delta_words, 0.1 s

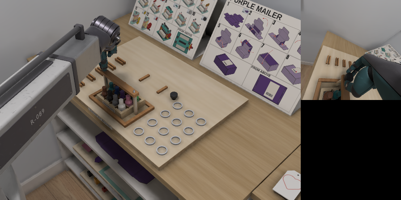R -182 719 991, 0 100 1, -21 -1 98, 19, tips 15 31 121, 24 65 123, 6 65 122, -8 29 65, -17 31 57. Base. Camera 868, -2 67 75, 100 3 0

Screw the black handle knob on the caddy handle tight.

R away 1 cw 27 close 15t504526489i497485496m500486494r499501499l501500501 B500500500
